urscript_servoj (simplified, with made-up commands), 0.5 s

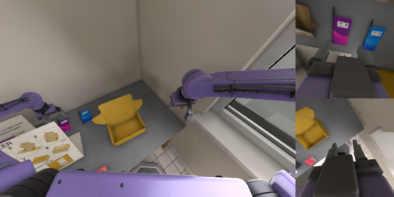R joints 152 40 46 131 -48 -69 81, 407 -129 342, 26 5 -97, 17 -99 0, 50. L joints 122 71 15 64 -38 -68 31, 424 659 115, -1 0 -100, 60 -80 0, 87. Torso joints 824. Base. Camera 125 3 754, 62 2 -78, 4 -100 0
right: servoj([2.6499, 0.6913, 0.7957, 2.2883, -0.8390, -1.2068, 1.4129])
right: rq_move(119)
left: servoj([2.1338, 1.2415, 0.2637, 1.1094, -0.6684, -1.1904, 0.5425])
left: rq_move(19)
set_torso([0.824])
set_base([0.000, 0.000, 0.0000])

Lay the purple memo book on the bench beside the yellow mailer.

right: servoj([2.6524, 0.6923, 0.7954, 2.2913, -0.8390, -1.2073, 1.4147])
left: servoj([1.8583, 1.2011, 0.3491, 0.9827, -0.5418, -1.0623, 0.3727])
set_base([0.000, 0.000, 0.0006])
